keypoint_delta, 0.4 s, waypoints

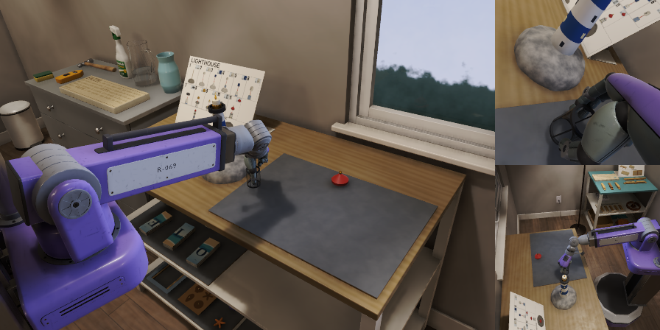R -43 695 1017, 0 100 0, -7 0 100, 38, tips 15 19 122, 24 71 123, 7 72 123, -8 28 67, -17 30 58. Camera 1565, -5 54 84, 100 9 0

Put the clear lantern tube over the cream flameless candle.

R490410540493500515508500485t502517496i499492499m499491497r500500498l500500500
